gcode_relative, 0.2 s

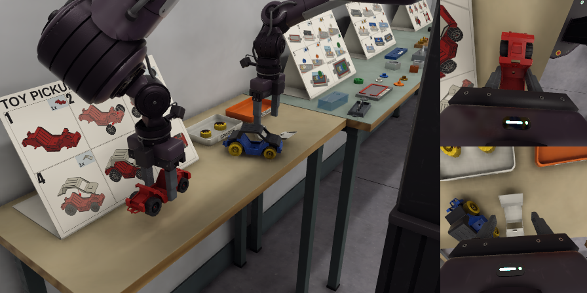R 414 -295 68, 1 1 -100, -3 -100 -1, 76. L 373 171 66, -1 -2 -100, -100 -10 1, 49. Base. Camera -191 672 536, 56 -70 -45, -78 -62 -2

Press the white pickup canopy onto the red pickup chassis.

T1 G91 G1 X-0.5 Y-0.3 Z-1.5 A-0.2 B-0.1 C0.1 S76.3
T2 G91 G1 X-1.3 Y0.6 Z-27.0 A1.6 B-0.1 C-2.5 S32.5
